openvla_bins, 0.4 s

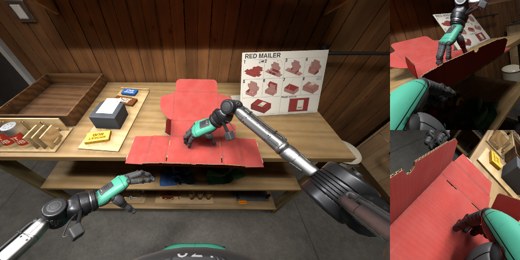R 25 62 657, 3 64 77, -100 3 2, 96, tips 15 -12 123, 22 97 127, 4 106 125, -12 107 122, -28 104 102. L -182 222 535, 59 49 64, -46 86 -22, 96, tips 15 12 123, 22 -106 124, 4 -106 125, -13 -107 122, -27 -101 104. Base. Head 0 45. Camera 1402, 0 -68 -73

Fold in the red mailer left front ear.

128 128 128 128 128 128 252 128 128 128 128 132 127 128 128 128 128 128 128 128 128 128 113 96 138 105 122 121 255 128 128 128 128 128 128 128 128 128 128 128 128 128 128 128 128 128 128 128 128
